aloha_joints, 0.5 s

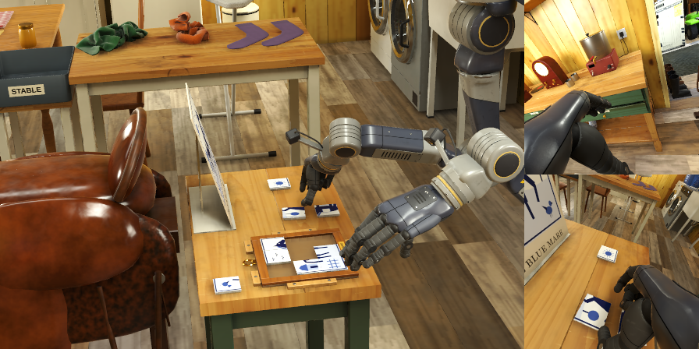R joints 8 0 11 100 -38 -84 98, 379 -433 44, 32 -12 -94, -36 -93 0, 37, tips 15 11 113, 15 83 114, 6 43 74, -10 41 66, -21 40 59. L joints 0 15 -1 120 6 -79 15, 511 150 235, 30 -26 -92, -95 -13 -28, 96, tips 15 12 123, 21 -106 124, 4 -106 125, -13 -107 122, -28 -104 102. Torso joints 689. Base. Camera 1104 1203 931, -33 -85 -42, -93 38 -4
[-0.009, 0.263, -0.020, 2.087, 0.112, -1.384, 0.263, 1.00, 0.015, 0.012, 0.123, 0.021, -0.106, 0.124, 0.004, -0.106, 0.125, -0.013, -0.107, 0.122, -0.028, -0.104, 0.102, 0.135, 0.004, 0.187, 1.753, -0.663, -1.464, 1.705, 0.38, 0.015, 0.011, 0.113, 0.015, 0.083, 0.114, 0.006, 0.043, 0.074, -0.010, 0.041, 0.066, -0.021, 0.040, 0.059, 0.689, 0.000, 0.000, 0.000]

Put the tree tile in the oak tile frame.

[-0.008, 0.263, -0.020, 2.089, 0.112, -1.384, 0.263, 1.00, 0.015, 0.012, 0.123, 0.021, -0.106, 0.124, 0.004, -0.106, 0.125, -0.013, -0.107, 0.122, -0.028, -0.104, 0.102, 0.140, 0.068, 0.191, 1.576, -0.687, -1.376, 1.777, 0.39, 0.015, 0.011, 0.113, 0.015, 0.082, 0.114, 0.006, 0.043, 0.074, -0.010, 0.041, 0.066, -0.022, 0.039, 0.059, 0.689, 0.000, 0.000, 0.000]
